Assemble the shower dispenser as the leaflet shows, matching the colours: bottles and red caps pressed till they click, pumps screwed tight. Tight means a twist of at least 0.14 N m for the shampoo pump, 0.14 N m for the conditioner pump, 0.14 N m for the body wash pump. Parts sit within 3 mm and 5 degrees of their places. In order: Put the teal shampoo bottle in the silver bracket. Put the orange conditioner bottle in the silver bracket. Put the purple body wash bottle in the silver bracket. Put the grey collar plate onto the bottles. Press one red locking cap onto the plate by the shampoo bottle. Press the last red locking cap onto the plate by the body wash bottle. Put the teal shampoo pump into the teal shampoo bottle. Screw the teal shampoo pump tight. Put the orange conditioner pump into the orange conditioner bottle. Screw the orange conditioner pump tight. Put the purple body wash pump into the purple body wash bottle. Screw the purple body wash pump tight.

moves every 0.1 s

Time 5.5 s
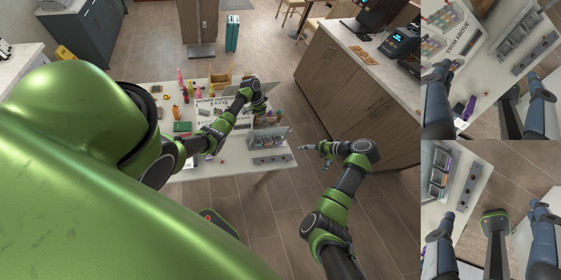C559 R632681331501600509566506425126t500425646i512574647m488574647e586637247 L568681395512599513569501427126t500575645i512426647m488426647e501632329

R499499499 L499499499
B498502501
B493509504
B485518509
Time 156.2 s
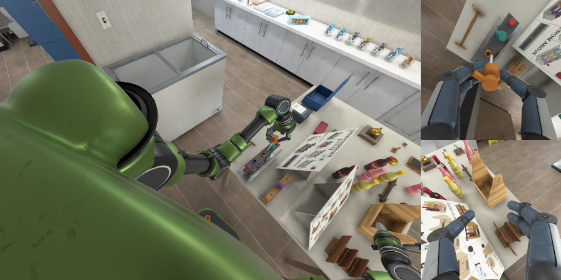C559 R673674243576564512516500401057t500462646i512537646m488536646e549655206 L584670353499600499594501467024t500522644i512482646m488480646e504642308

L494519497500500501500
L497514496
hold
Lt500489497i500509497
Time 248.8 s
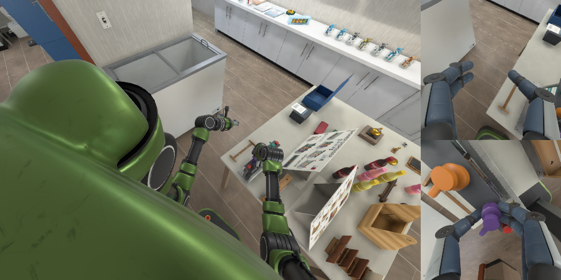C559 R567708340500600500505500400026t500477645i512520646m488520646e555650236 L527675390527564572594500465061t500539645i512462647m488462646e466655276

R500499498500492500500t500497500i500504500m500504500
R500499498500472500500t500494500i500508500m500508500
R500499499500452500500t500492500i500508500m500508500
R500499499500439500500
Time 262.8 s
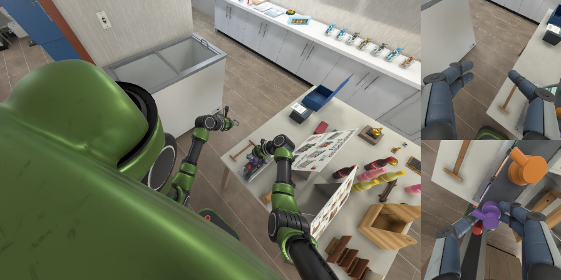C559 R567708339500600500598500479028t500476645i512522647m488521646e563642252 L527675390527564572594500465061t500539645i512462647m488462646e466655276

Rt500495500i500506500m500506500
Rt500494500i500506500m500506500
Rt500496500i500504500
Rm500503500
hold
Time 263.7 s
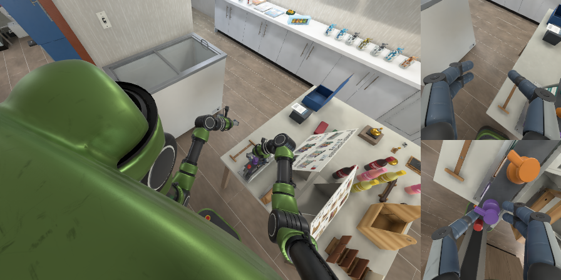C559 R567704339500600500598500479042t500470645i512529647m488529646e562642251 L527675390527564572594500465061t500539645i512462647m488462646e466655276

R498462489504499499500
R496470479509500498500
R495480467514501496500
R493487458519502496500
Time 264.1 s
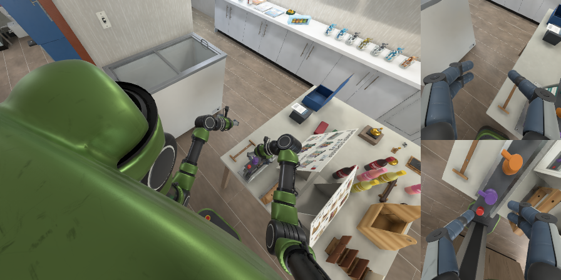C559 R566693333502599510598500479059t500461645i512537647m488537646e560648241 L527675390527564572594500465061t500539645i512462647m488462646e466655276

R492489453521502495500
R491491451522502495500
R491491451522502494500
R492491451522502494500
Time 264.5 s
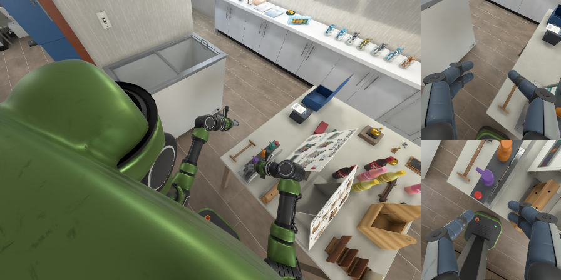C558 R563690319509593535597499477059t500461645i512537647m488537646e553655213 L527674390527564572594500465061t500539645i512462647m488462646e466655276

R492491451523501494500
R491491451523501495500
R491491452523502495500
R491491454522502495500
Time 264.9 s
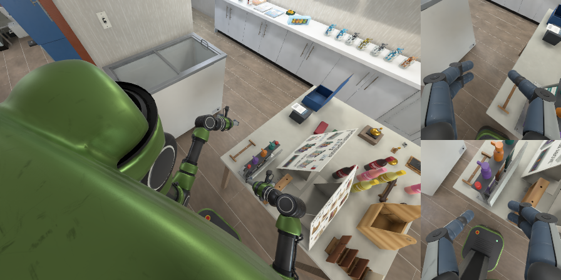C558 R560686303515580558597500475059t500461645i512537647m488537646e544652184 L527675390527564572594500465061t500539645i512462647m488462646e466655277

R493492458519502495500
R495494467515502496500
R496496478511501497500
R498498489
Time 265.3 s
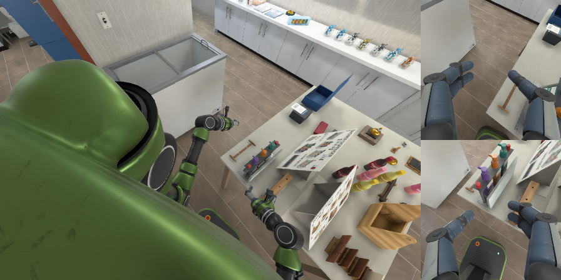C558 R559683291520566572596500473059t500461645i512537647m488537646e537644165 L527674391527564572594500465061t500539645i512462647m488462646e467655277

hold
hold
R500500499
hold
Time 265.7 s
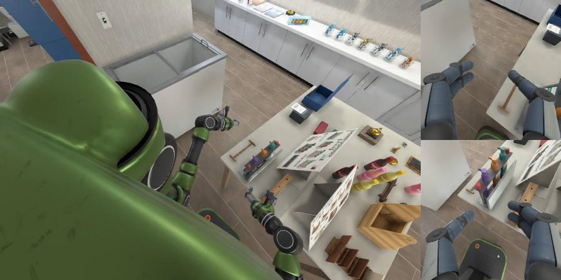C558 R558683290521564574596500473059t500461645i512537647m488537646e536643163 L527675390527564572594500465061t500539645i512462647m488462646e467655277

hold
hold
hold
hold
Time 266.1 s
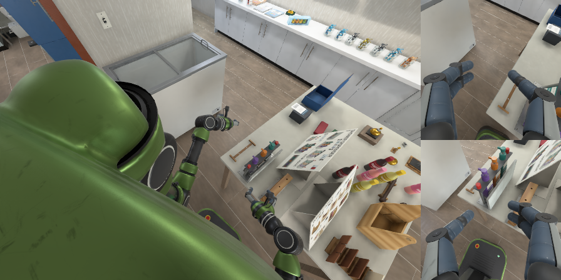C558 R558683290521564574596500473059t500461645i512537647m488537646e536643163 L527674390527564572594500465061t500539645i512462647m488462646e467655277

hold
hold
hold
hold
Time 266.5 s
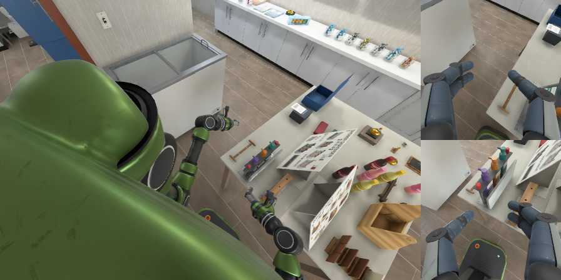C558 R558683290521564574596500473059t500461645i512537647m488537646e535643163 L527675390527564572594500465061t500539645i512462647m488462646e467655277

done
